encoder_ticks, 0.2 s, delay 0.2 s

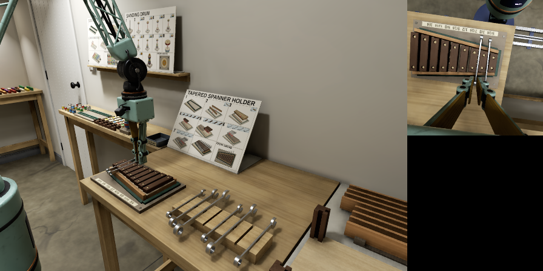R joints 15 24 135 -2 21 -14, 528 -140 57, -1 -1 -100, 0 100 -1, 10. Torso joints 86. Base. Camera 12 -930 481, 70 62 -34, 66 -75 -1
2222,2323,3582,2028,2288,1891,10,86,0,0,2048

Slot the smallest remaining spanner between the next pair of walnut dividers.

2224,2301,3575,2030,2318,1888,10,86,0,0,2048
